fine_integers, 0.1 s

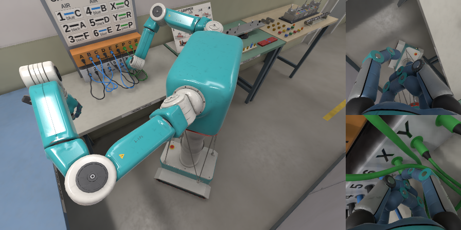R 571 -232 898, 67 -52 -54, -43 32 -84, 0, tips 0 18 95, 6 0 120, 0 -16 67, -7 0 121. L 404 400 1116, 20 -8 -98, 92 -33 21, 0, tips 0 -18 95, 15 0 123, 0 16 67, -15 0 123. Base. Camera -59 622 1597, 20 -59 -78, -94 -34 1
57117,-23172,89843,-10866,21842,-12059,0,0,1796,9532,550,0,12002,0,-1594,6693,-681,0,12055,40421,39957,111585,24227,16962,1699,0,0,-1800,9533,1488,0,12299,0,1620,6652,-1487,0,12342,0,0,0

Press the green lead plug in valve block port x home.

57123,-23294,89705,-10776,21818,-12118,0,0,2341,8446,-780,0,11143,0,-1601,7542,701,0,11191,40570,39851,111567,24244,16973,1690,0,0,-2384,8485,1508,0,12309,0,1658,7586,-1476,0,12344,5,0,-1
